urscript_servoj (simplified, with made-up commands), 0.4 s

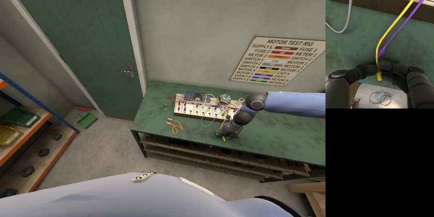R joints 97 59 -125 127 -64 -13 -126, 528 -351 15, -2 1 -100, 15 -99 -1, 4, tips 0 -16 158, 15 6 160, -15 14 160. Torso joints 786. Base. Camera 130 6 755, 60 12 -79, 19 -98 -1
servoj([1.6851, 1.0342, -2.1831, 2.2081, -1.1172, -0.2355, -2.1973])
rq_move(249)
set_thumb([0.000, -0.016, 0.158])
set_index([0.015, 0.006, 0.160])
set_middle([-0.015, 0.014, 0.160])
set_torso([0.786])
set_base([0.000, 0.000, 0.0000])

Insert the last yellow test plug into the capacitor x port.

servoj([1.7403, 1.0533, -2.1522, 2.2479, -1.1801, -0.1858, -2.1661])
rq_move(255)
set_thumb([0.000, -0.012, 0.156])
set_index([0.015, 0.003, 0.159])
set_middle([-0.015, 0.010, 0.159])
set_base([0.000, 0.000, -0.0003])
